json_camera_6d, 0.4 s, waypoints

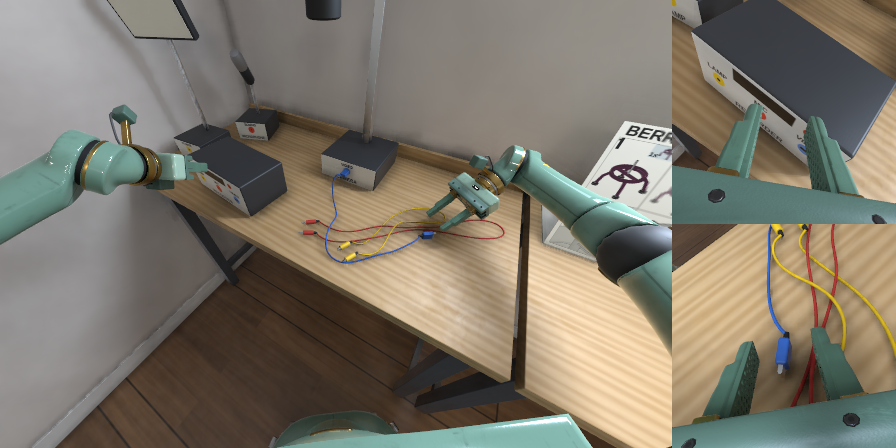R 260 -12 576, -76 60 22, -37 -70 61, 44. L -336 -134 532, 9 -22 97, 99 9 -8, 36. Base. Head -5 48. Camera 479, 0 -67 -74
{"right": {"position": [0.260, -0.012, 0.576], "rotation": [-0.525, -0.385, -0.759, -0.373, -0.697, 0.612], "gripper": 0.044}, "left": {"position": [-0.336, -0.134, 0.532], "rotation": [0.067, -0.971, -0.230, 0.993, 0.086, -0.076], "gripper": 0.036}, "base": [0.000, 0.000, 0.000], "head": [-0.091, 0.839]}

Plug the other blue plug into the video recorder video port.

{"right": {"position": [0.265, 0.023, 0.598], "rotation": [-0.565, -0.494, -0.660, -0.130, -0.737, 0.663], "gripper": 0.024}, "left": {"position": [-0.336, -0.134, 0.532], "rotation": [0.067, -0.971, -0.230, 0.993, 0.086, -0.076], "gripper": 0.036}, "base": [0.000, 0.000, 0.000], "head": [-0.090, 0.839]}
